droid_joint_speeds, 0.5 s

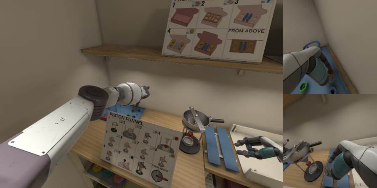R joints 58 100 -80 119 17 1 125, 518 -446 175, 27 71 -65, 93 -36 0, 10, tips 21 37 153, 23 80 154, 8 54 93. L joints 93 9 -114 41 61 -70 124, 969 161 59, 25 -6 -97, -30 -95 -2, 9, tips 22 -36 154, 24 -77 155, 9 -55 83. Torso joints 553. Base. Camera 139 9 695, 85 9 -52, 10 -99 0

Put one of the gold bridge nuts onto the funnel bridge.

[0.01, 0.00, -0.01, 0.00, 0.00, 0.00, 0.00, 0.92, 0.000, 0.000, 0.000, 0.000, 0.000, 0.000, 0.000, 0.000, 0.000, 0.10, 0.14, -0.01, 0.43, -0.07, -0.06, 0.11, 1.00, 0.000, 0.000, 0.000, 0.000, 0.000, 0.000, 0.000, 0.000, 0.000, 0.000, 0.000, 0.000, 0.000]
